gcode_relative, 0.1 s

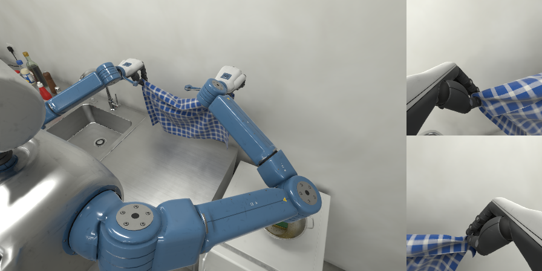R 843 -167 545, 57 -2 -82, 82 -2 57, 0, tips 21 49 175, 33 65 176, 9 66 177, -15 61 80, -31 59 72. L 834 334 436, 45 8 -89, -88 -11 -45, 0, tips 21 -54 178, 33 -71 179, 12 -73 178, -14 -61 79, -31 -59 72. Camera -10 -437 1149, 63 29 -72, 45 -89 3

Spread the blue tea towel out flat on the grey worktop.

T1 G91 G1 X3.7 Y-4.3 Z-16.9 A0.2 B0.9 C0.6 S0.4
T2 G91 G1 X5.2 Y10.6 Z-1.0 A1.3 B-0.4 C-1.4 S0.0
